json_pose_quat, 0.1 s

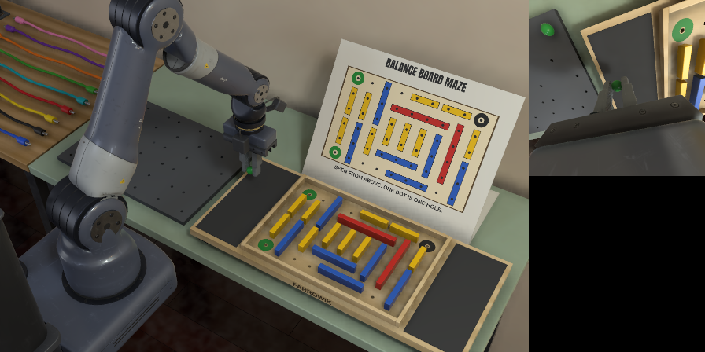R 460 -72 92, -1 0 -100, 1 -100 0, 18. Base. Camera -458 -754 1130, 60 42 -68, 56 -83 -2
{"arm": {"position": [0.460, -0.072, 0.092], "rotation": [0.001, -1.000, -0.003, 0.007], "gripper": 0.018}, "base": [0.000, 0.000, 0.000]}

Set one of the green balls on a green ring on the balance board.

{"arm": {"position": [0.476, -0.116, 0.091], "rotation": [-0.002, -1.000, -0.003, 0.006], "gripper": 0.000}}
